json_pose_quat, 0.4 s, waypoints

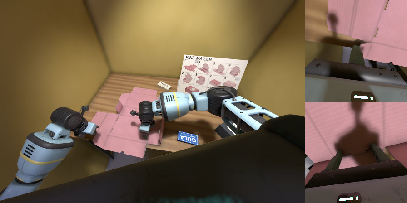R 412 -52 15, 0 1 -100, 89 -46 0, 85. L 445 241 64, 13 -4 -99, -43 -90 -2, 0. Base. Camera 143 -17 606, 63 -16 -76, -24 -97 0
{"right": {"position": [0.412, -0.052, 0.015], "rotation": [0.003, -0.856, -0.517, -0.004], "gripper": 0.085}, "left": {"position": [0.445, 0.241, 0.064], "rotation": [0.003, 0.973, -0.220, 0.068], "gripper": 0.000}, "base": [0.000, 0.000, 0.000]}

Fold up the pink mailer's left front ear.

{"right": {"position": [0.409, -0.056, 0.004], "rotation": [0.002, -0.859, -0.513, 0.001]}, "left": {"position": [0.423, 0.191, 0.058], "rotation": [0.012, 0.972, -0.223, 0.068]}, "base": [-0.001, 0.000, 0.000]}
